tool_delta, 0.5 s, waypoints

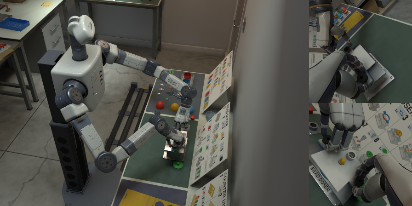R 131 1304 1193, -1 100 -1, 98 1 18, 28, tips 14 25 124, 24 68 125, 6 68 124, -10 40 58, -22 39 53. L 159 1304 1326, 0 100 0, 37 0 93, 28, tips 15 -25 125, 24 -68 125, 6 -69 125, -9 -40 59, -22 -40 53. Base. Camera 1405, 1 64 77, 100 -2 0

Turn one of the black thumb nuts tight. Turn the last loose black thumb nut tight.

R499501500499500386504t500498500i500503500m500502501r500501505l500500504 L500499500500500387505t500502500i500497500m500498500r499500505l500500505 B500500500
